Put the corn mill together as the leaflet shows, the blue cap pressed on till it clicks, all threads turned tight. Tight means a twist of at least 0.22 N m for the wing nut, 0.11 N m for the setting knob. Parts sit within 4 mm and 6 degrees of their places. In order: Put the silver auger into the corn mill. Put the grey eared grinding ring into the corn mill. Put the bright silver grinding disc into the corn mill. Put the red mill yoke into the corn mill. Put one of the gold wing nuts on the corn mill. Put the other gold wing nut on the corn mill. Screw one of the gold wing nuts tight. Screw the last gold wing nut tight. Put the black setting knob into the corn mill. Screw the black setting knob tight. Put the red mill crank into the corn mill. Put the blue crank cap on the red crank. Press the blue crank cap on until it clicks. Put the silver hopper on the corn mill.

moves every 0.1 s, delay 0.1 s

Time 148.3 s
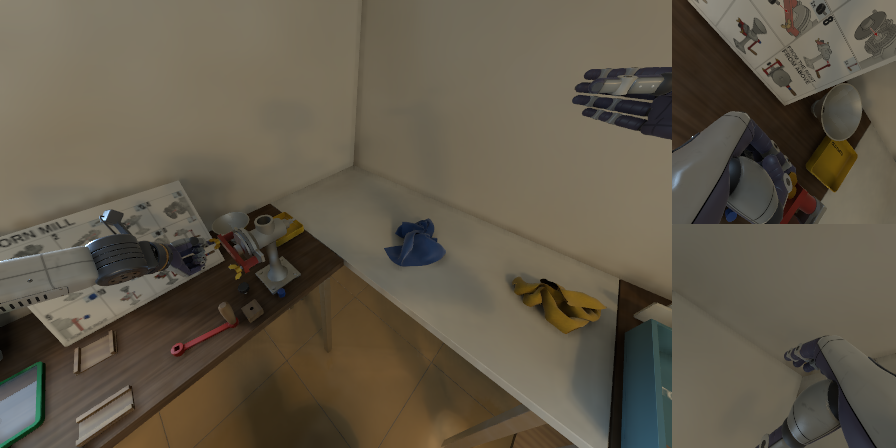C540 R592511338421502562562504579096t515488623i521606624m504606625r487607622l472604602e633586262 L417605357556528578556418489000t521456580i517451625m506457575r490460567l478461560e365543252 E498540

L511488489e498502493
L513496487e497509493
L514503487i500499500e498511497
L512510488e499512499
L509515490e499512500
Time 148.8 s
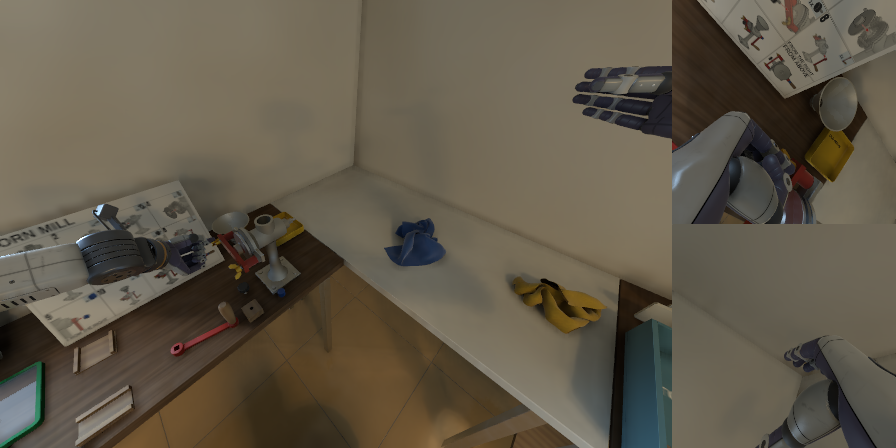C540 R592511338421502562562504579096t515488623i521606624m504606625r487607622l472604602e633586262 L423602352556528578556418488000t521456580i517451625m506457575r490460567l478461560e364546249 E498540

L503520496e500511503
L498520502i498493502e501507506
L493517508i498492502e501505506
L489512511
L487504514i499495501
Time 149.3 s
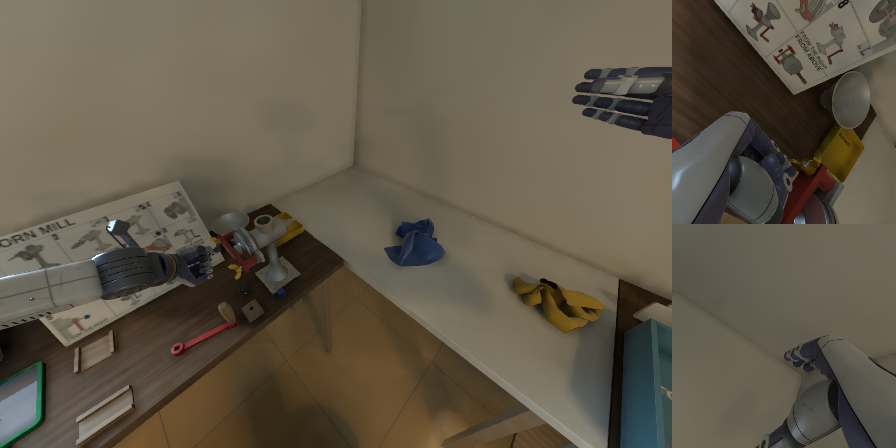C540 R592511338421502562562504579096t515488623i521606624m504606625r487607622l472604602e633586262 L423610352556528578556418488000t521456580i517451625m506457575r490460567l478461560e364549252 E498540

L486497514
L489490512i499494501e501491502
L492484508e503483503
L497481503e502480500
L503481498e501484497
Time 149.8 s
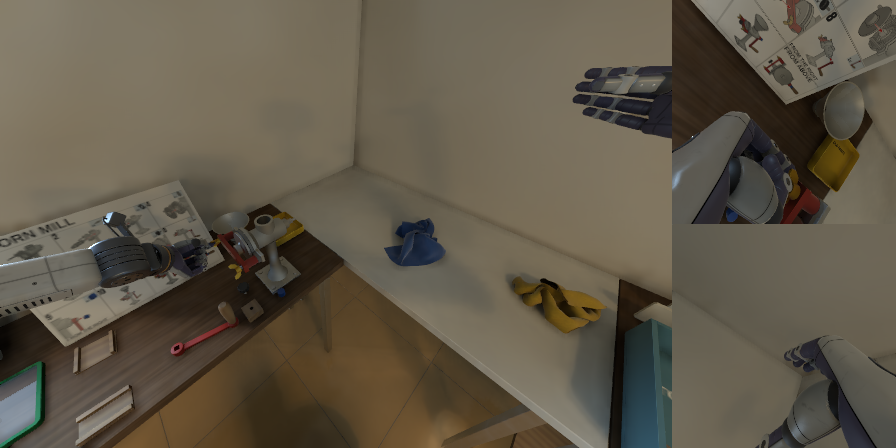C540 R592510338421502562562504579096t515488623i521606624m504606625r487607622l472604602e633586262 L417606357556528578556418489000t521456580i517448626m506457575r490460567l478461560e365544252 E498540

L509484492i500499500e499495494
L512489489e497504492
L514496487i500500499e497509494
L514503487i500501499e498511497
L512511488e498511498
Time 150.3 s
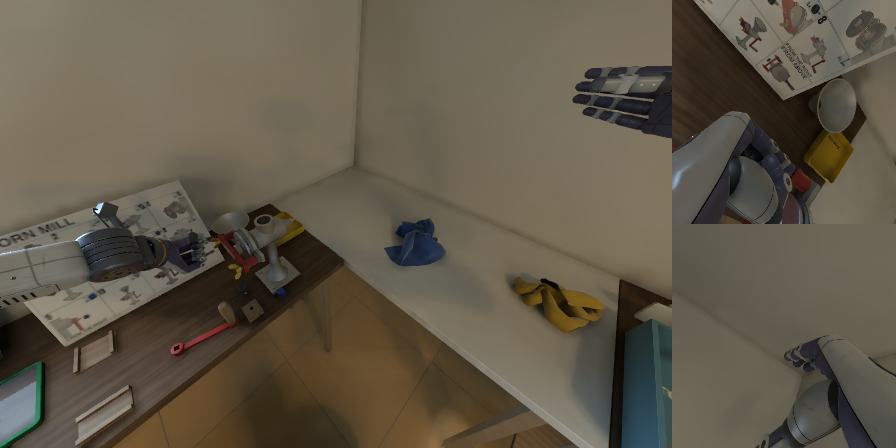C540 R592511338421502562562504579096t515488623i521606624m504606625r487607622l472604602e633586262 L422601353556528578557418488000t521456580i517450625m506457575r490460567l478461560e364545250 E498540

L508517491e500511502
L502520497e500509503
L497519503i499494501e501503506
L492516509i498493502e502500508
L488511513e502500507
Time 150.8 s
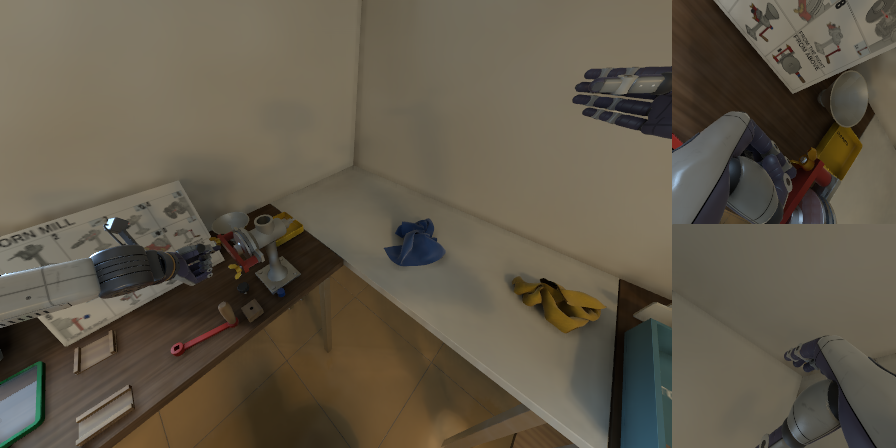C540 R592511338421502562562504579096t515488623i521606624m504606625r487607622l472604602e633586262 L424609352556528578556418488000t521456580i518454624m506457575r490460567l478461560e364548252 E498540

L487504514i498492502e501499504
L487496513i498493501
L490489511i498493501
L493487507i498493501e501491500
L497486503e502488501
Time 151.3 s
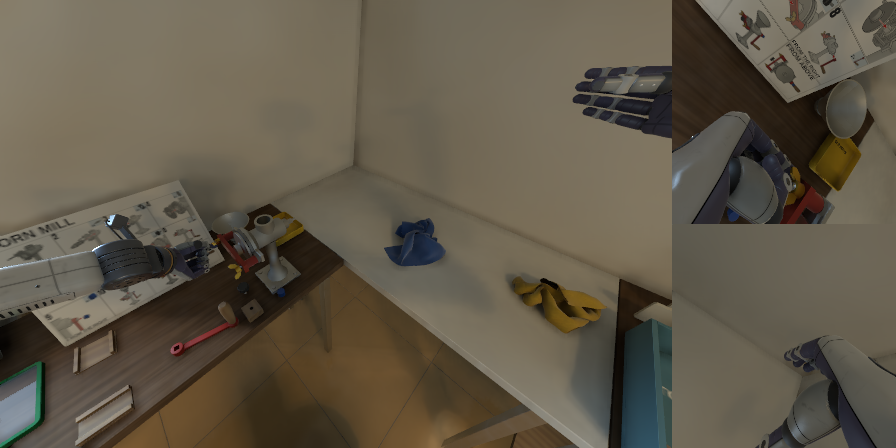C540 R592510338421502562562504579096t515488623i521606624m504606625r487607622l472604602e633586262 L418608357556528578556418489000t521456580i517449626m506457575r490460567l478461560e365546253 E498540

L501486500e501488499
L504489497i499499500
L505491496i500499499
L505494495i500500499
L504495496
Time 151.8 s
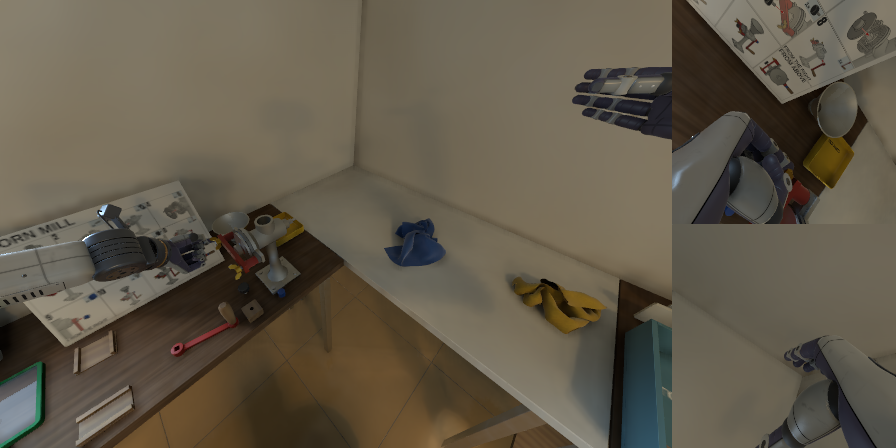C540 R592511338421502562562504579096t515488623i521606624m504606625r487607622l472604602e633586262 L419603357556528578556418489000t521456580i516445626m506457575r490460567l478461560e365544251 E498540

Li500501499
Li500502499
L502499498i500502499
Li500503499
hold
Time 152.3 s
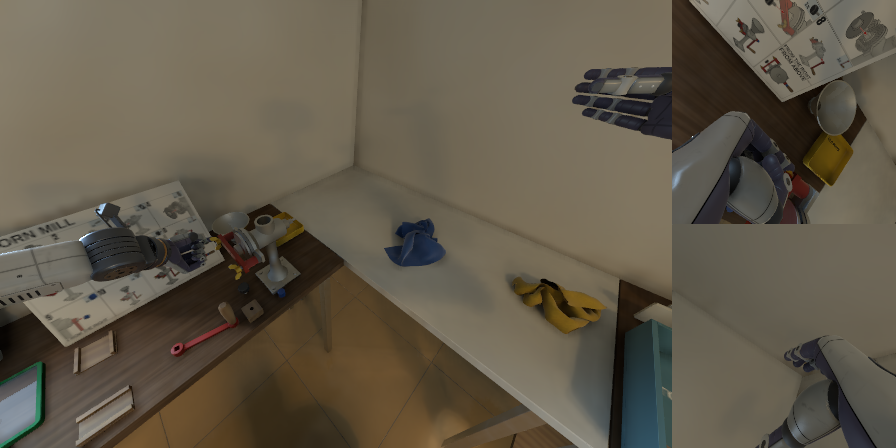C540 R592511338421502562562504579096t515488623i521606624m504606625r487607622l472604602e633586262 L419603356556528578556418489000t521456580i516447626m506457575r490460567l478461560e365544251 E498540

L502499499i500504498
L504498497
L505497495i500504498
L506497494
L507498494e499504498
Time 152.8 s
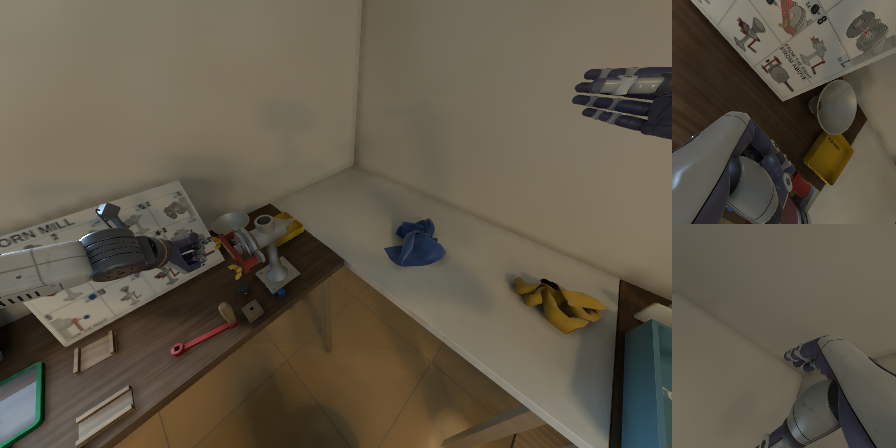C540 R592511338421502562562504579096t515488623i521606624m504606625r487607622l472604602e633586262 L420602355556528578556418489000t521456580i517449625m506457575r490460567l478461560e365544250 E498540

L506498494i500503499e500505499
Le500504499
hold
hold
L506500494
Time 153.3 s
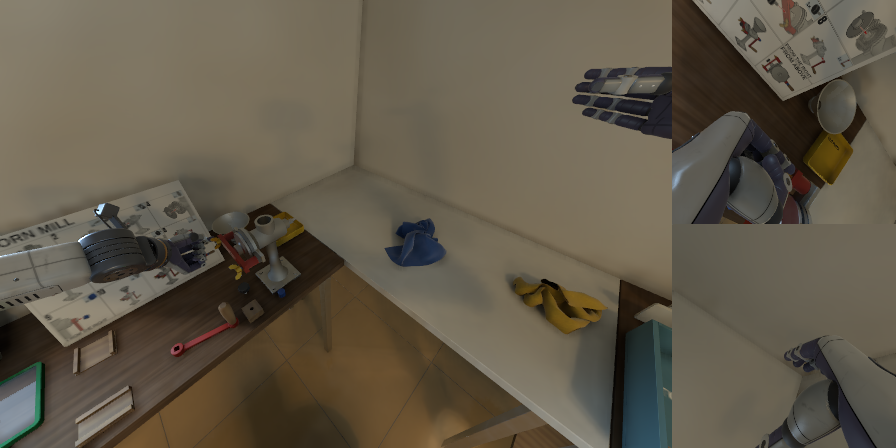C540 R592511338421502562562504579096t515488623i521606624m504606625r487607622l472604602e633586261 L421602355555528578557418489000t521456580i517449625m506457575r490460567l478461560e365545250 E498540

L508500493
L509501492i501504498e498506497
L509502492i500503499e498507497
L508502492i500504498
hold
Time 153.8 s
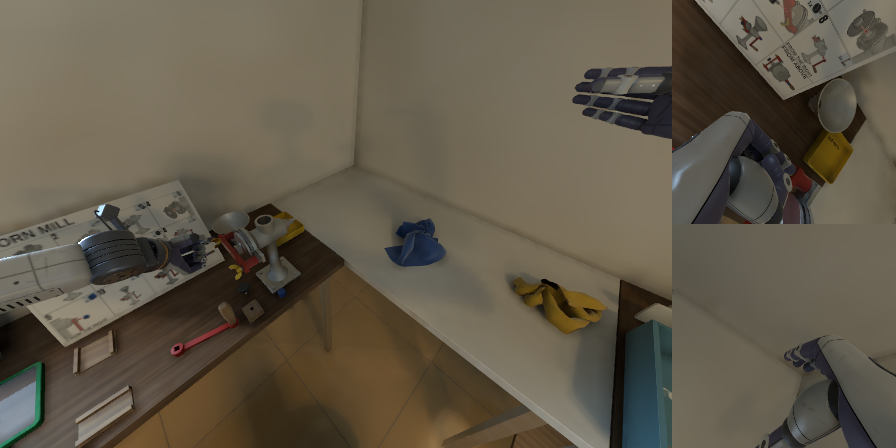C540 R592511338421502562562504579096t515488623i521606624m504606625r487607622l472604602e633586261 L421602354555527579557418488000t521456580i517450625m506457575r490460567l478461560e365547249 E498540

Li499502499
Li500502499
hold
L508502493
L509503492i499502499
L510504491i499501499
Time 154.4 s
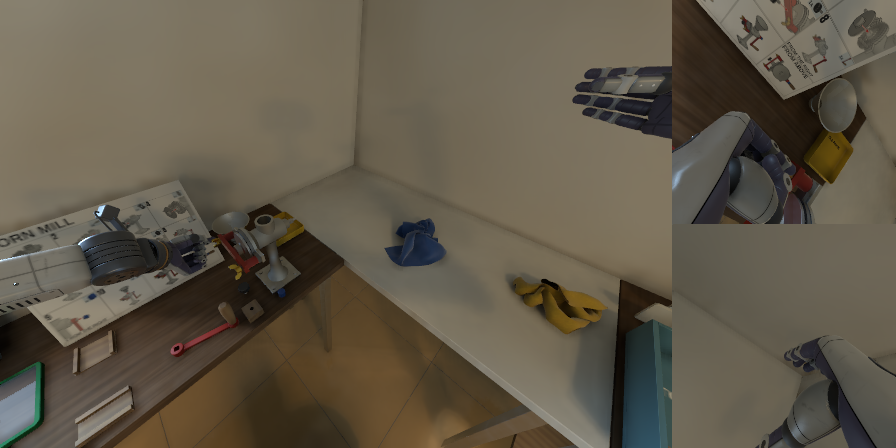C540 R592511338421502562562504579096t515488623i521606624m504606625r487607622l472604602e633586261 L421602354555527579557418488000t521456580i518451625m506457575r490460567l478461560e365547249 E498540

Li499501499
Li499500499
hold
Li498499500
hold
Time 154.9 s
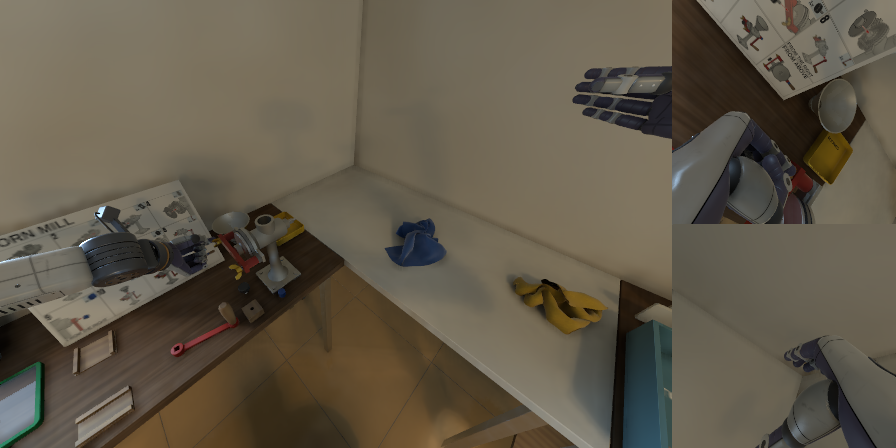C540 R592511338421502562562504579096t515488623i521606624m504606625r487607622l472604602e634586261 L422602353555527579557419488000t521456580i517451625m506457575r490460567l478461560e365547249 E498540

L511505490i498499500
L512507488i498498500
L513507488
Li498496501
Li497495501
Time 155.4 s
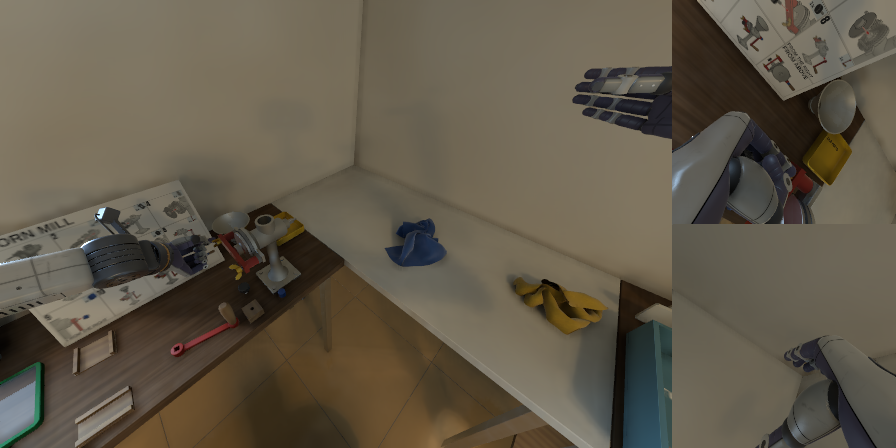C540 R592511338421502562562504579096t515488623i521606624m504606625r487607622l472604602e634586261 L422602353554526580557419488000t521456580i517452624m506457575r490460567l478461560e365547249 E498540

hold
Li497495501
L511505489
L510503491i497494501
L507501494
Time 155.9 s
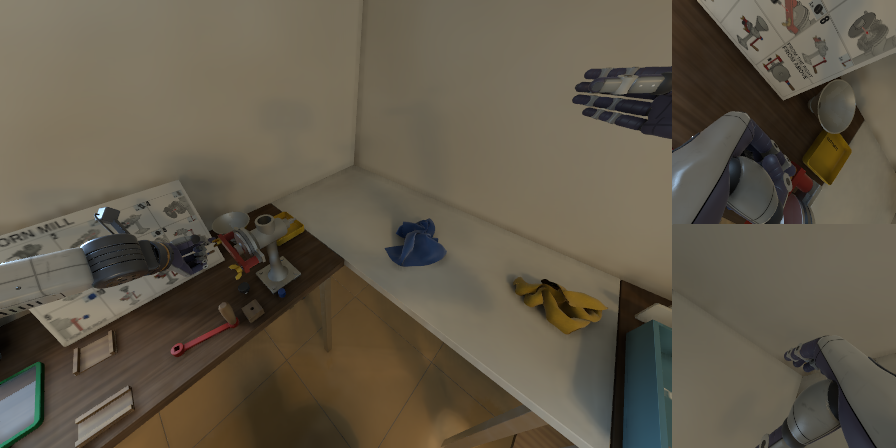C540 R592511338421502562562504579096t515488623i521606624m504606625r487607622l472604602e634586261 L422602353554526580557419488000t521456580i517451625m506457575r490460567l478461560e365547249 E498540

L504498497
L499497496i497495501e500490497
L493498492i498497500e500487492
L491500486502500502500i498498500e498497485
L494503482506500507500e494514479
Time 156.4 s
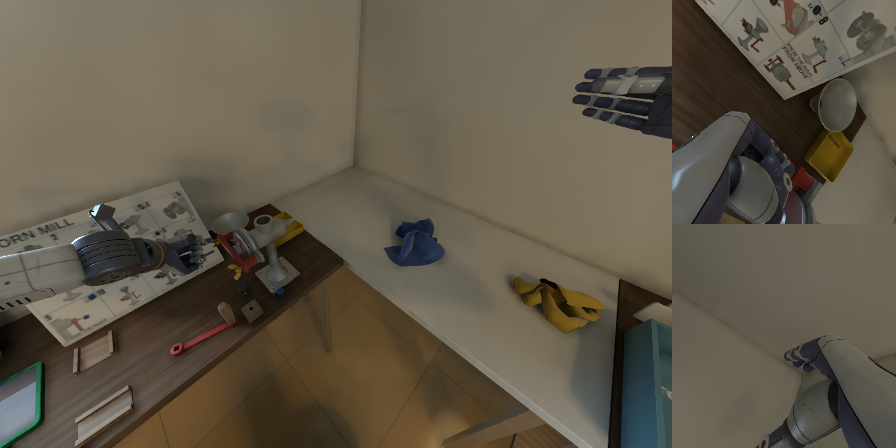C540 R592511338421502562562505579096t515488623i521606624m504606625r487607622l472604602e632586262 L419601352556527579557419488000t521456580i517450625m506457575r490460567l478461560e363544246 E498540

L501505482510500511500i499500500e495520485
L506506484512500513500i500501500e497516492
L511506485514500513500i500502500e499510500
L512506486514500513500e500508505
L512506486514500513500e501507510
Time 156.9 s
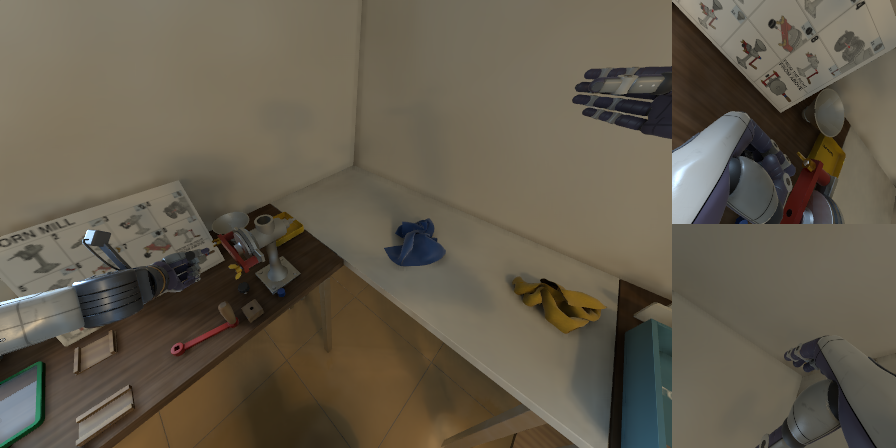C540 R592511338421502562562504579096t515488623i521606624m504606625r487607622l472604602e633586262 L422604344551522583572436473000t521456580i517453624m506457575r490460567l478461560e362551243 E498540

Re500500500 L511506486514500514500e502509513
L511506486514500514500e502510516
Re500500500 L511506486514500513500e504511518
L512506487514501513500e505513519
L512506487515501513500e506515521
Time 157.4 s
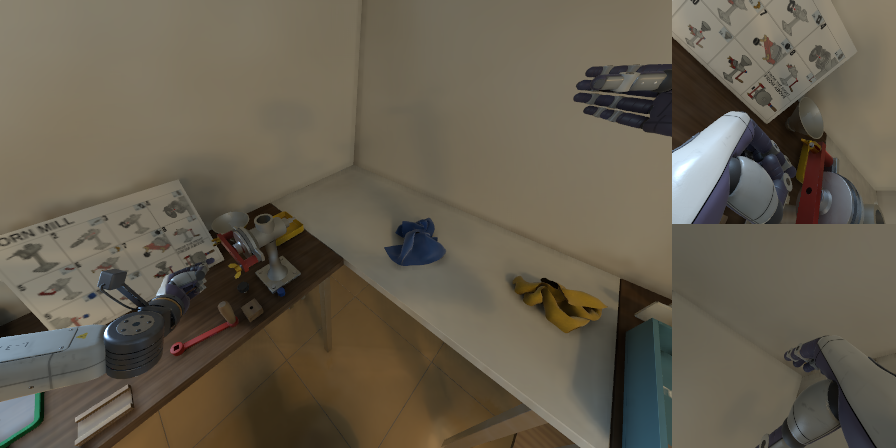C540 R592510338421502562562504579096t515488623i521606624m504606625r487607622l472604602e633585262 L427606337547513587584462461000t521456580i517453624m506457575r490460567l478461560e364556251 E498540

L511507486515500514500e506519521
L511507486514500514500e508523519
L511507487514500513500e509526517
L513506488514500513500e509526516
L513505493511500510500e510522516
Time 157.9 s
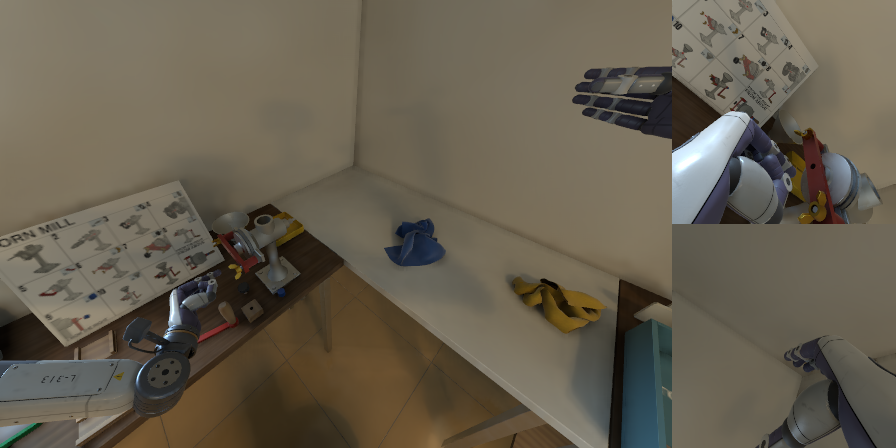C540 R592511338421502562562504579096t515488623i521606624m504606625r487607622l472604602e633586262 L433609330545503589589493455000t521456580i517453624m506457575r490460567l478461560e368567260 E498540

L513502501506500506500
L509501506
L505500504
hold
hold
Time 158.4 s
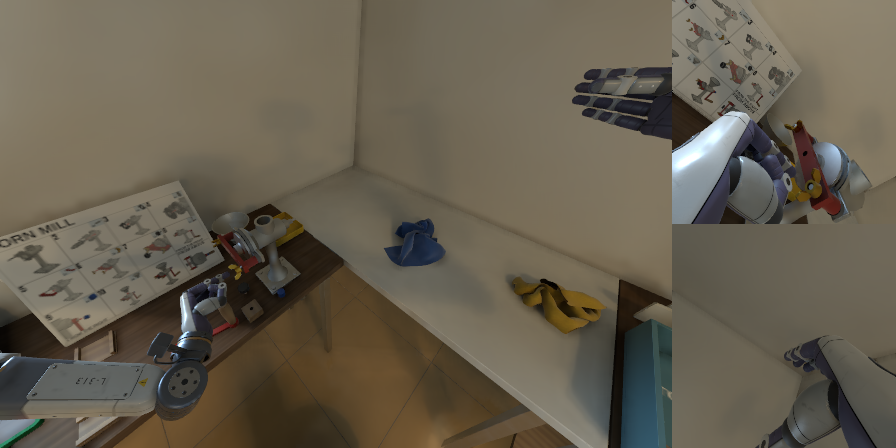C540 R592511338421502562562504579096t515488623i521606624m504606625r487607622l472604602e633586262 L436610331545500589589500455000t521456580i517453624m506457575r490460567l478461560e370571264 E498540

hold
L503500504
L505499507
L507499508
L506499506
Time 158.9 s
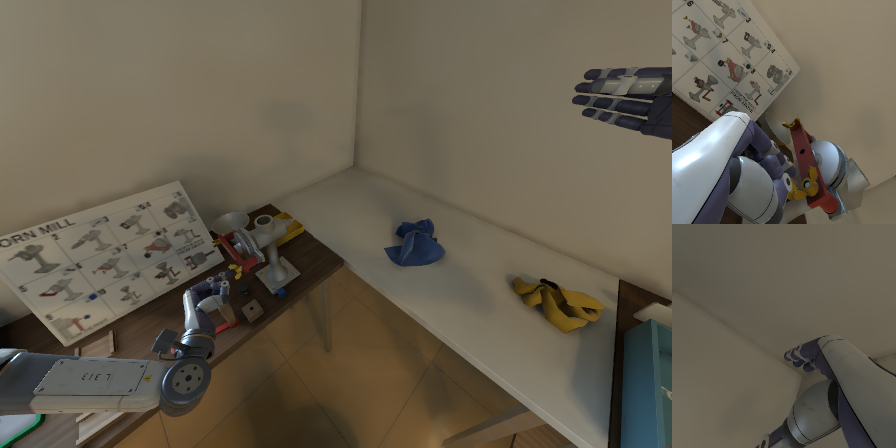C540 R592511338421502562562504579096t515488623i521606624m504606625r487607622l472604602e633586262 L438609333545500589589500455000t521456580i517453624m506457575r490460567l478461560e372572266 E498540

L503495505
L500490503
L500485500
L503484496
L508486492
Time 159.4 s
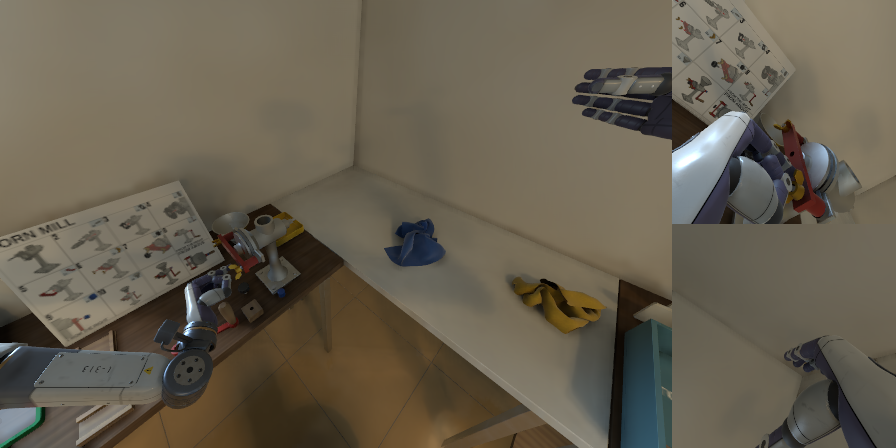C540 R592511338421502562562504579096t515488623i521606624m504606625r487607622l472604602e633586262 L439604334545500589589500455000t521456580i517453624m506457575r490460567l478461560e371570266 E498540

L511490489501500500500
L514497487
L514504487
L512511489
L508516493
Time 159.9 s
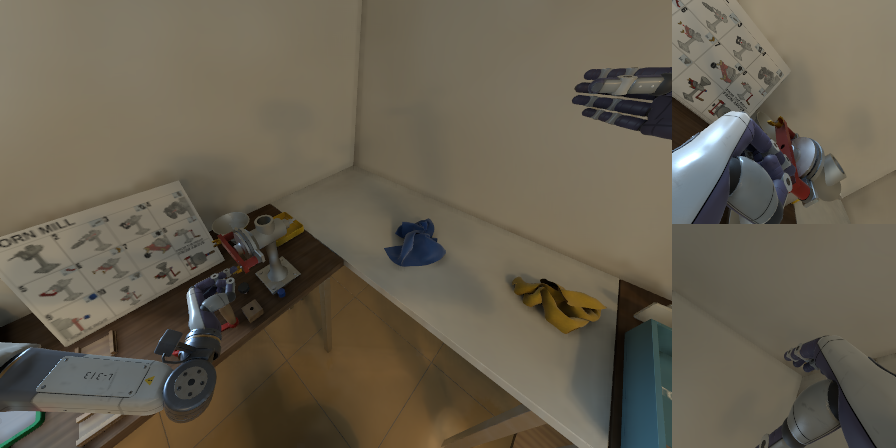C540 R592511338421502562562504579096t515488623i521606624m504606625r487607622l472604602e633586262 L445604328545499589589500455000t521456580i517451625m506457575r490460567l478461560e374574270 E498540

L502519498i500502499
L496519503e504505504
L491516509
L488510513i500499500
L486502514
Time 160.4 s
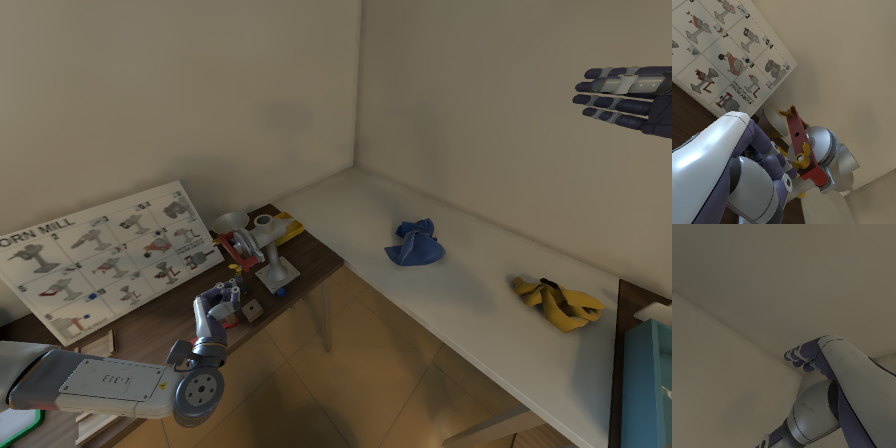C540 R592511338421502562562504579096t515488623i521606624m504606625r487607622l472604602e633586262 L443611330545499589589500455000t521457581i518457623m506457575r490460567l478461560e375576271 E498540

L487495513
L490488511i499496501
L493483508i499495502
L498480502
L503481497i499495502
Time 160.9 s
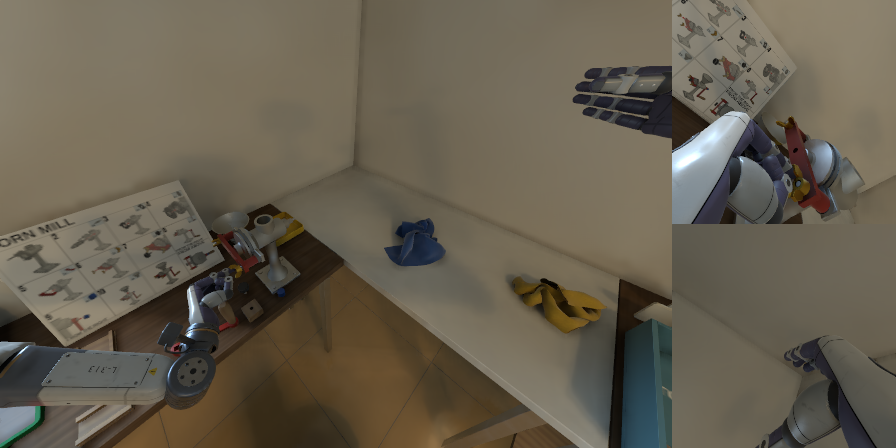C540 R592511338421502562562504579096t515488623i521606624m504606625r487607622l472604602e633586262 L439606334545500589589500455000t521456580i517453624m506457575r490460567l478461560e372571267 E498540

L509485491i499495501
L512490488
L514498486
L514505487
L511513490
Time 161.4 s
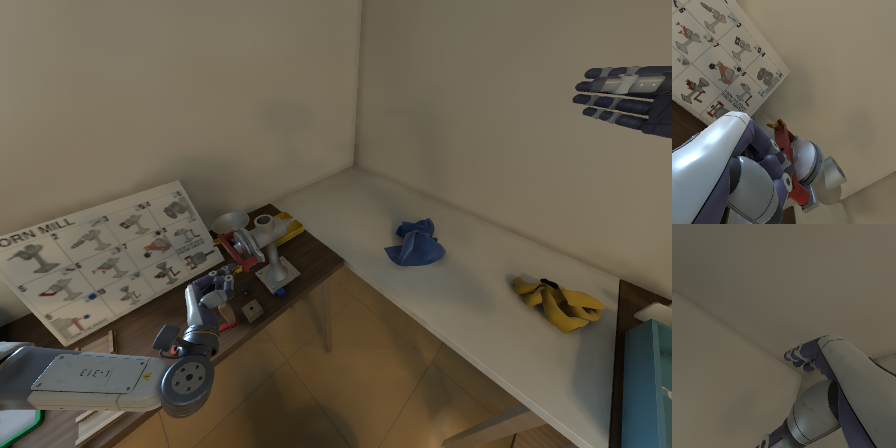C540 R592511338421502562562504579096t515488623i521606624m504606625r487607622l472604602e633586262 L444602329545500589589500455000t521456580i517449625m506457575r490460567l478461560e373573269 E498540

L507517494
L501519499i500499500e507508507
L496519504i500499500
L491515509
L488510513
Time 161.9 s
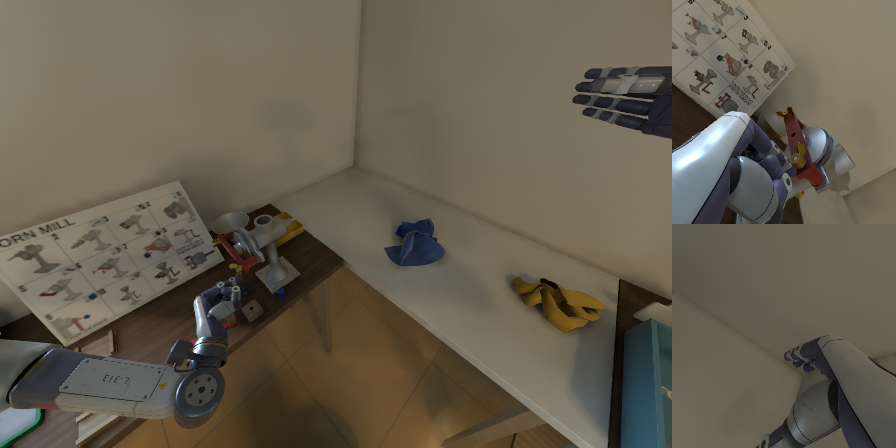C540 R592511338421502562562504579096t515488623i521606624m504606625r487607622l472604602e633586262 L444610329545499589589500455000t521456580i518454624m506457575r490460567l478461560e375576272 E498540

L486501514i499496501
L486494514i499496501
L490487510
L494483506i499495501
L500480501i499492502
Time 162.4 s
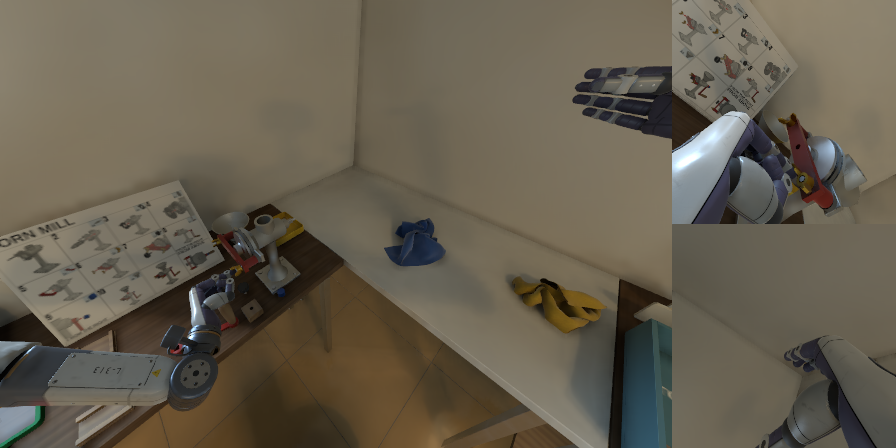C540 R592511338421502562562504579096t515488623i521606624m504606625r487607622l472604602e633586262 L439608334545500589589500455000t521456580i518455624m506457575r490460567l478461560e372572268 E498540

L504481496i499494501
L509486491i499494501
L513492488i499495501
L515500487i499497500
L514506487i500498500
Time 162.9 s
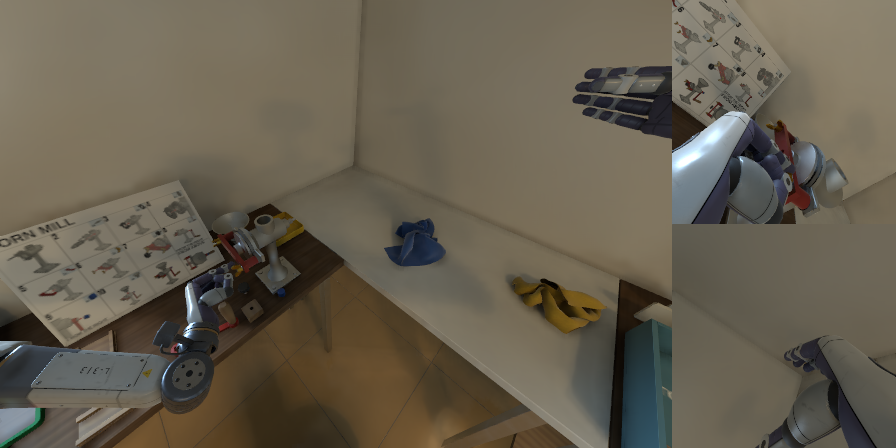C540 R592511338421502562562504579096t515488623i521606624m504606625r487607622l472604602e633586262 L443602330545500589589500455000t521456580i517449625m506457575r490460567l478461560e373572269 E498540

L510513490
L506518494i500499500e508510510
L500520500
L495519505
L490515510i499495501
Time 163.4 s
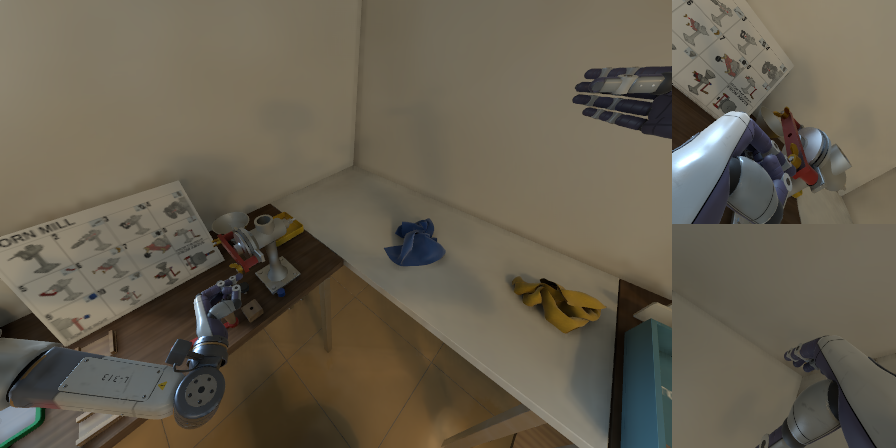C540 R592511338421502562562504579096t515488623i521606624m504606625r487607622l472604602e633586262 L445609329545499589589500455000t521456580i518453624m506457575r490460567l478461560e376576272 E498540

L487508513i498493501
L486500514
L487493513
L490486510i498491502
L494481506i498491502
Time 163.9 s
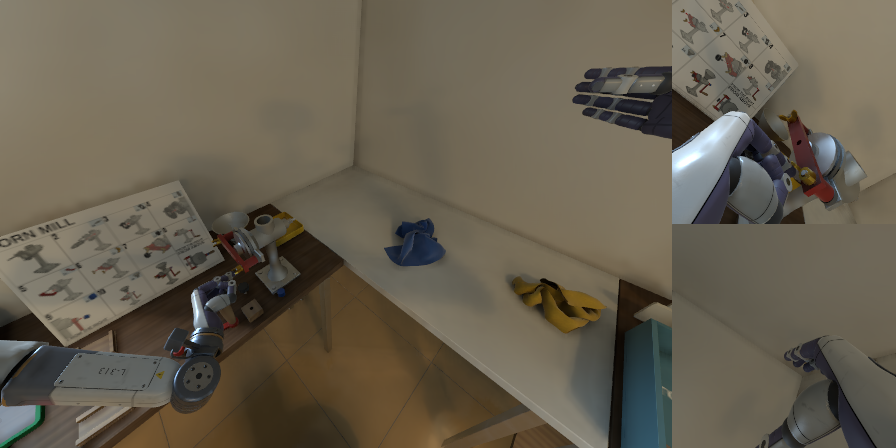C540 R592511338421502562562504579096t515488623i521606624m504606625r487607622l472604602e633586262 L440609334545500589589500455000t521456580i517452624m506457575r490460567l478461560e373573269 E498540

L501480500i498491502
L506483495
L511488490
L513494487i499497500
L513501487i500501499
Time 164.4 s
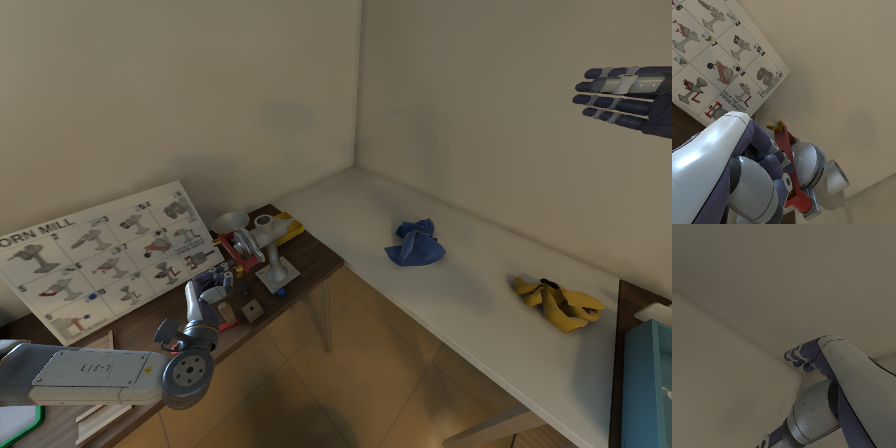C540 R592511338421502562562504579096t515488623i521606624m504606625r487607622l472604602e633586262 L443602332545500589589500455000t521456580i516447626m506457575r490460567l478461560e372571268 E498540

L512508488i501504499
L509514492i501504499e509511512
L504518496
L499518502
L494517506
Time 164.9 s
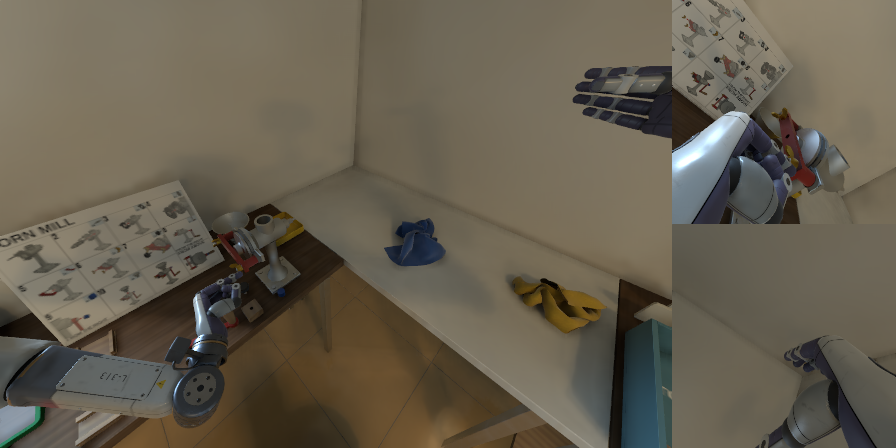C540 R592511338421502562562504579096t515488623i521606624m504606625r487607622l472604602e633586262 L446608328545499589589500455000t521456580i518453624m506457575r490460567l478461560e376576272 E498540

L490513510
L487507513i499498501
L486499514i499497501
L487492513
L491485509
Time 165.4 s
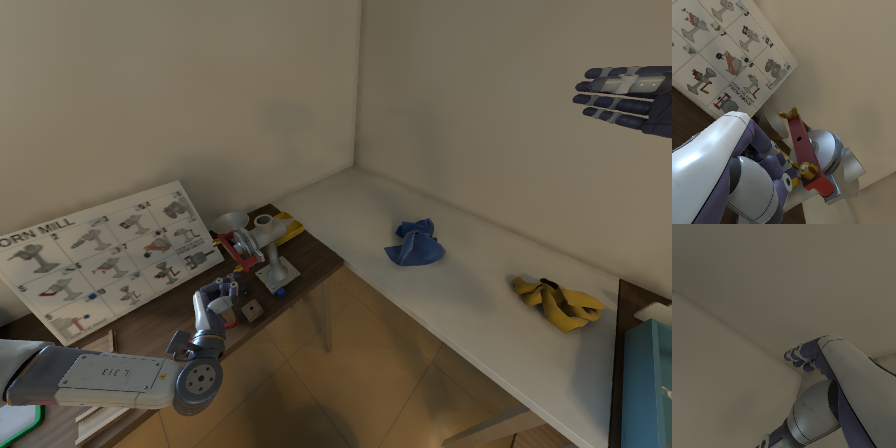C540 R592511338421502562562504579096t515488623i521606624m504606625r487607622l472604602e633586262 L441610334545500589589500455000t521456580i518455624m506457575r490460567l478461560e373574270 E498540

L496481505i499495502
L501482500
L504485496i499497501
L507489493
L508494492
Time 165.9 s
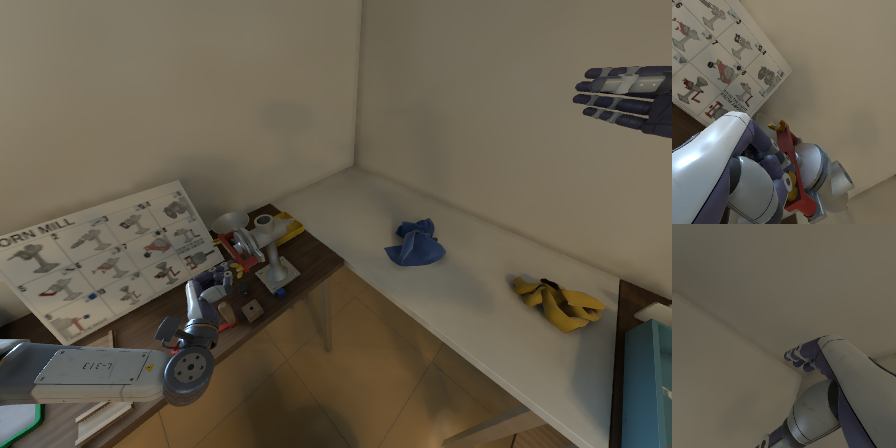C540 R592510338421502562562504579096t515488623i521606624m504606625r487607622l472604602e633586262 L441603334545500589589500455000t521456580i516448626m506457575r490460567l478461560e372570267 E498540

L509498492
L508500493
L506502494i500503499
L505502495i500504499
hold
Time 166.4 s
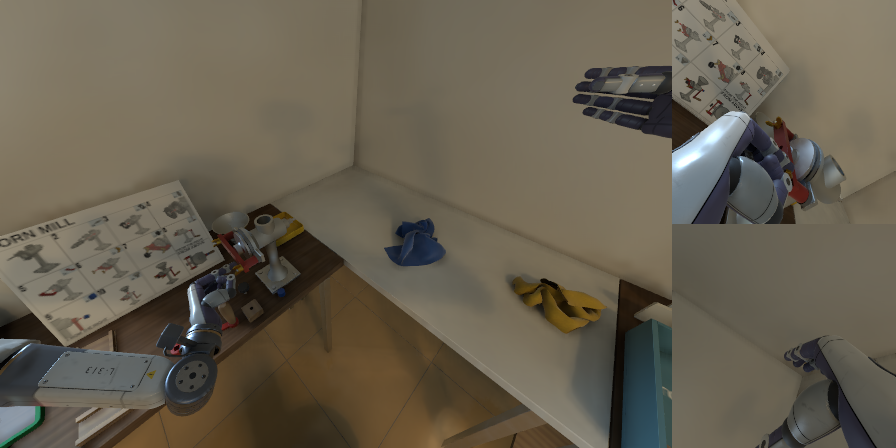C540 R592511338421502562562504579096t515488623i521606624m504606625r487607622l472604602e633586262 L444602331545499589589500455000t521456580i516447626m506457575r490460567l478461560e373572269 E498540

hold
L500501499i501506498
Li501506498e500498502
Li501506498
Li501508497
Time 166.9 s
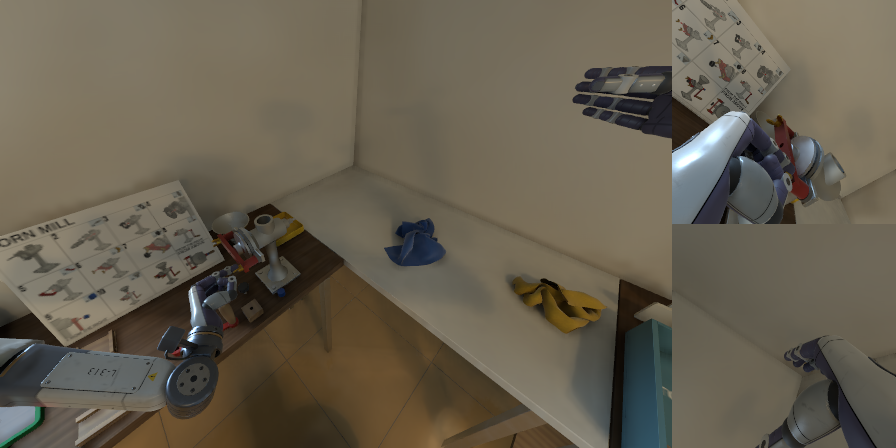C540 R592511338421502562562504579096t515488623i521606624m504606625r487607622l472604602e633586262 L444603330545500589589500455000t521456580i517450625m506457575r490460567l478461560e374572270 E498540

Li501509497
L501500499i501506498
L502502498i501506498
L504503497i500503499
L504505496
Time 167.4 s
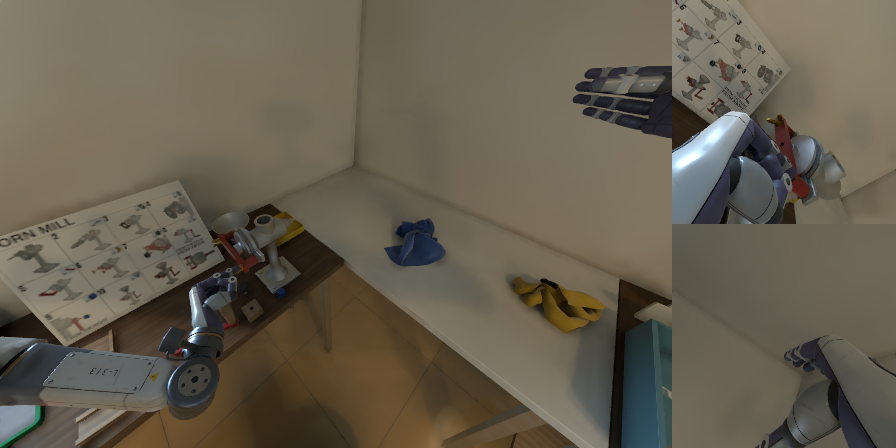C540 R592510338421502562562504579096t515488623i521606624m504606625r487607622l472604602e633586262 L445603330545499589589500455000t521456580i518455624m506457575r490460567l478461560e374573271 E498540

L503505497
Li500501500
hold
hold
L501502499
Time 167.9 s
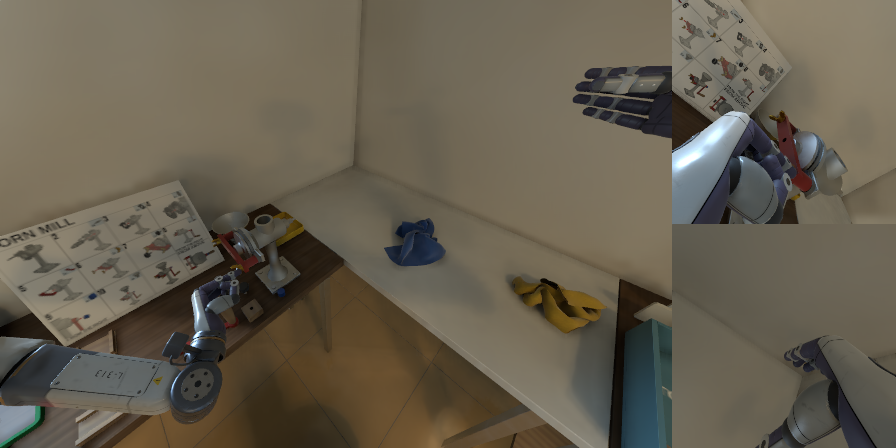C540 R592510338421502562562504579096t515488623i521606624m504606625r487607622l472604602e633586262 L446604329545500589589500455000t521456580i518454624m506457575r490460567l478461560e375574271 E498540

L501505498
L501507499
L501507500i500499500
L500505500i500499500
hold
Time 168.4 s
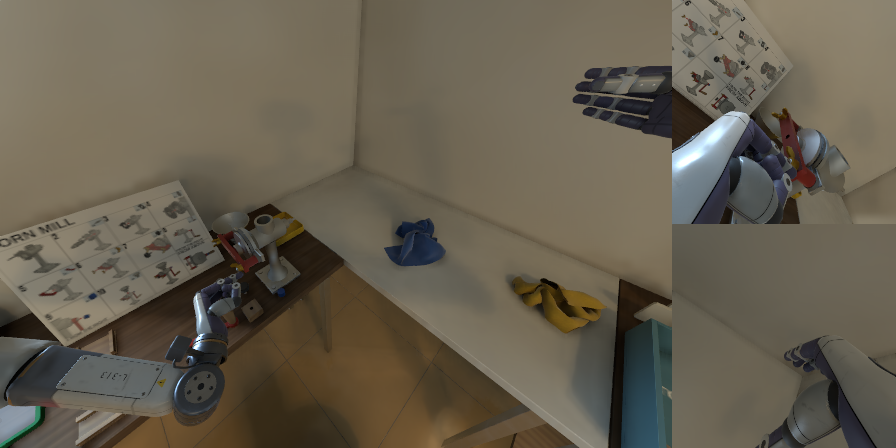C540 R592510338421502562562504579096t515488623i521606624m504606625r487607622l472604602e633586262 L446607329545499589589500455000t521456580i518456623m506457575r490460567l478461560e375576272 E498540

Li499496501
Li499495502
hold
L499502500i499497501
L499504502i499496501
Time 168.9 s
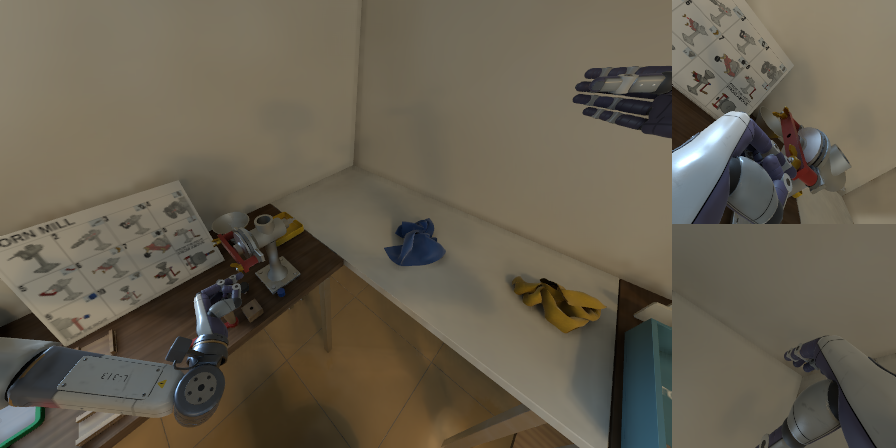C540 R592510338421502562562504579096t515488623i521606624m504606625r487607622l472604602e633586262 L446607329545499589589500455000t521456580i518454624m506457575r490460567l478461560e375576272 E498540

L498506502i499495501
L497506503i499496501
L497506502
hold
L499502501i499495502
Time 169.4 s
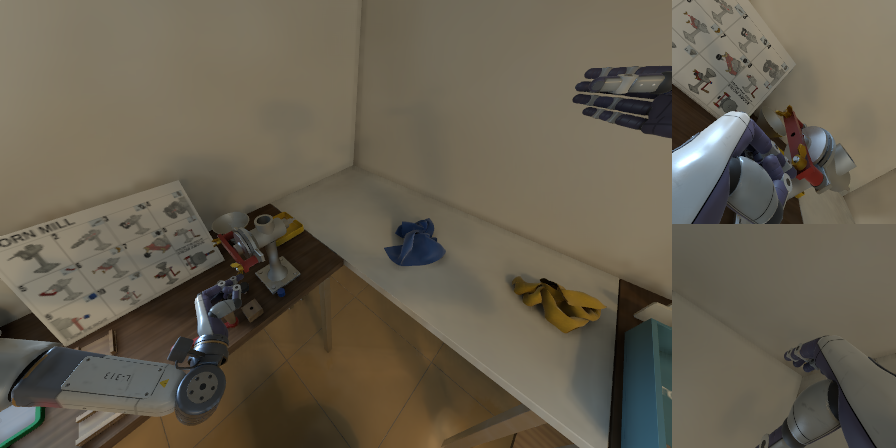C540 R592510338421502562562504579096t515488623i521606624m504606625r487607622l472604602e633586262 L445609329545499589589500455000t521456580i518455623m506457575r490460567l478461560e375576272 E498540

hold
Li499494502
Li498493502
L499501502i498493502
L497502504i498493502
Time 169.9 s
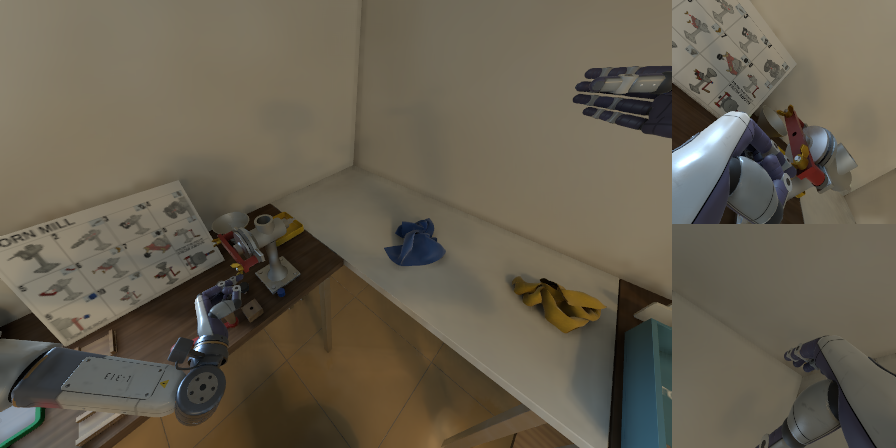C540 R592510338421502562562504579096t515488623i521606624m504606625r487607622l472604602e633586262 L445610329545500589589500455000t521456580i517453624m506457575r490460567l478461560e375576272 E498540

L496503505i498493502
L495503506
L496503505
Li498491502
hold
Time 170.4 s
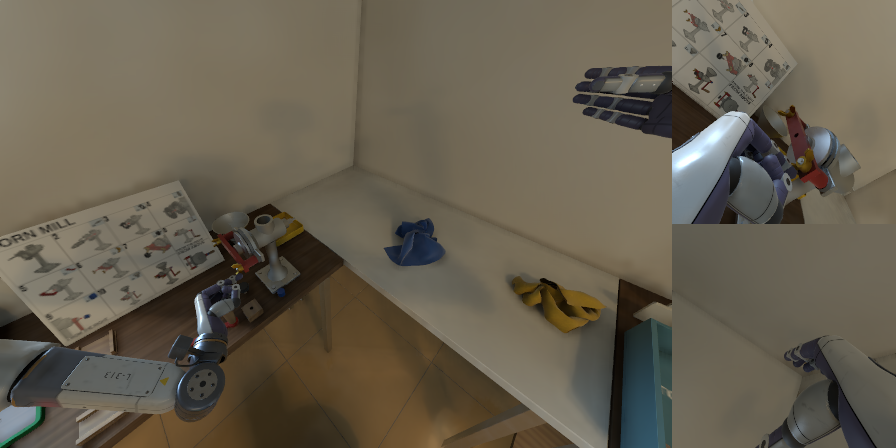C540 R592510338421502562562504579096t515488623i521606624m504606625r487607622l472604602e633586262 L444610331545499589589500455000t521456580i518455624m506457575r490460567l478461560e375576272 E498540

L497501503i498489503
Li498490503
hold
L497501503i498489503
L496501505i497488503
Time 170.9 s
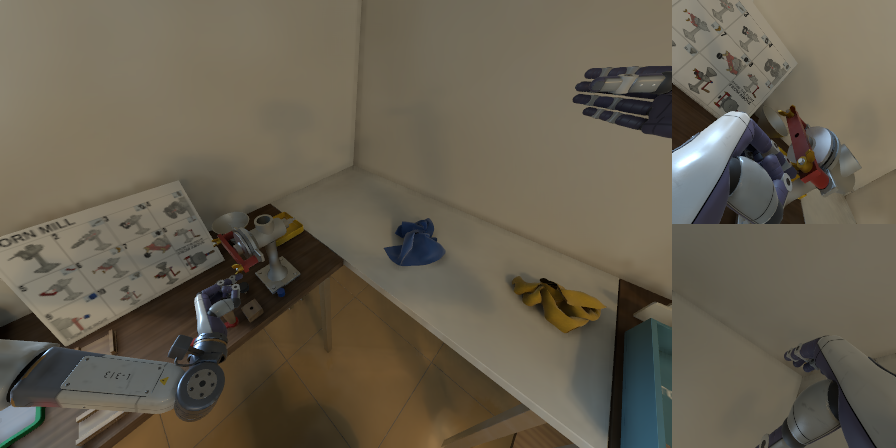C540 R592510338421502562562504579096t515488623i521606624m504606625r487607622l472604602e633586262 L444611331545500589589500455000t521456580i518455624m506457575r490460567l478461560e375576272 E498540

L495500506i497487503
L494500506i497488503
L494500506
hold
hold
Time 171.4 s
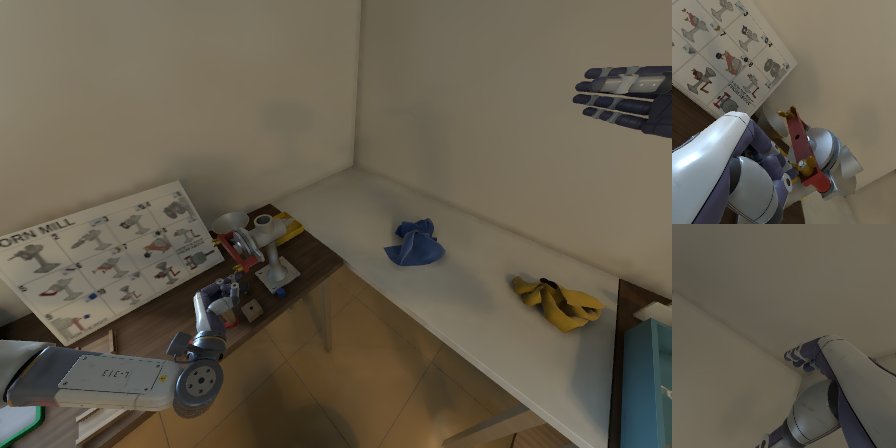C540 R592510338421502562562504579096t515488623i521606624m504606625r487607622l472604602e632586262 L443611332546500589589500454000t521457580i518456623m506457575r490460567l478461560e374575271 E498540

hold
L495499505i497486504
L494499506i497485504
L494498507i497483504
L494497507i496481505
Li496479505
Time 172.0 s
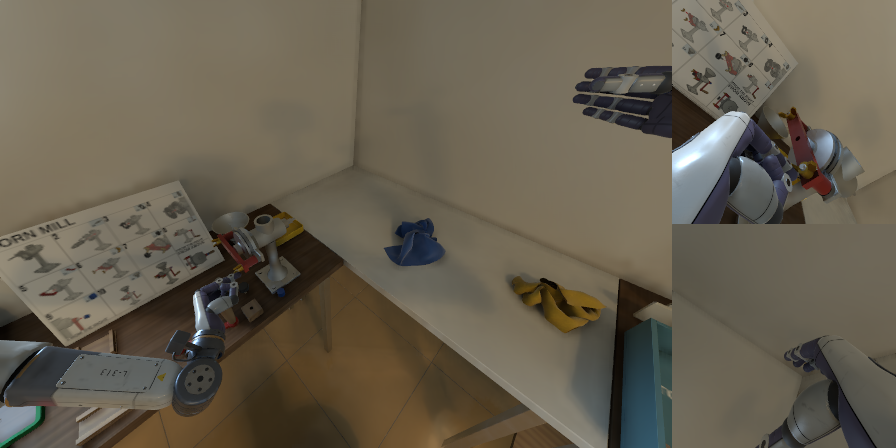C540 R592510338421502562562504579096t515488623i521606624m504606625r487607622l472604602e632586263 L442610333546500589589500454000t521457580i518458623m506457575r490460567l478461560e374574270 E498540

Li496478505
hold
hold
L494496507
L493494508
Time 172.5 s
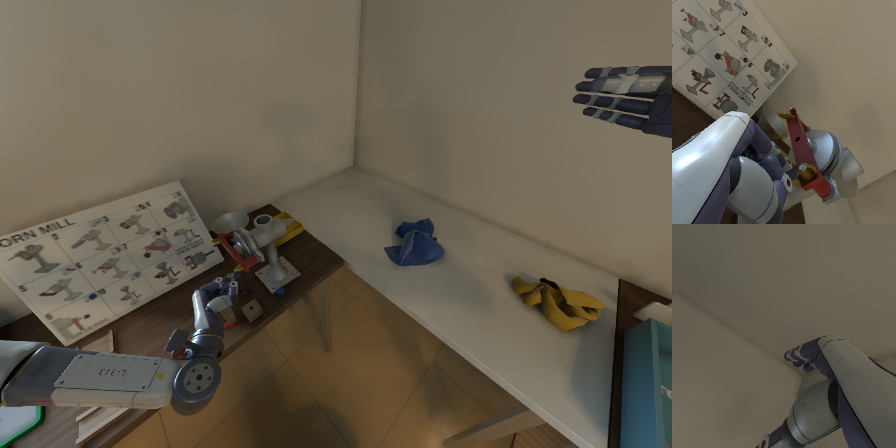C540 R592510338421502562562504579096t515488623i521606624m504606625r487607622l472604602e632586263 L442610333546500589589500454000t521457580i518457623m506457575r490460567l478461560e373574270 E498540

L493494508
hold
hold
L493493507
L493491508
